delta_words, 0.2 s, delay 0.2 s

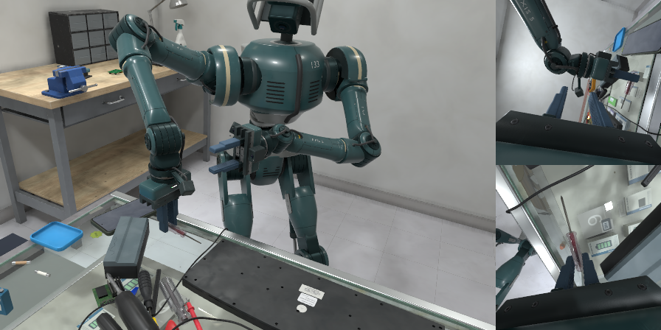R -152 515 734, 1 100 1, -59 1 -81, 16. L -51 370 780, -72 0 -69, 0 100 0, 40. Camera 530, 2 44 90, 100 -6 0

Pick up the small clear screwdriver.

R up 8 cw 1 close 16 L right 0
